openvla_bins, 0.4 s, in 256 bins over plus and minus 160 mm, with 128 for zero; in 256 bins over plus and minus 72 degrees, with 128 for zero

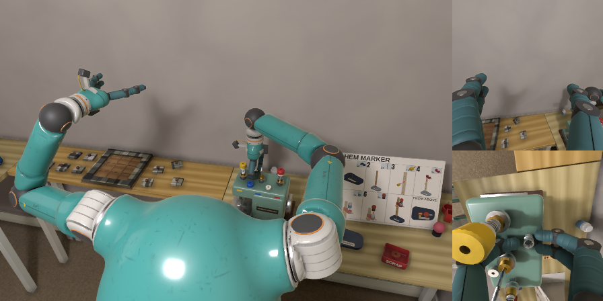R 107 86 1278, 4 81 58, 30 -56 77, 21, tips 0 -20 129, 12 18 130, -12 18 130. L -311 -193 1001, 40 -49 77, 91 22 -34, 126, tips 0 75 145, 12 -74 147, -12 -74 147. Base. Camera 985, -4 -81 -59

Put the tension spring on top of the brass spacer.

128 128 128 128 128 128 24 128 131 128 128 123 128 128 124 128 128 128 128 128 128 128 255 128 128 128 128 128 128 128 128 128 128 128 128
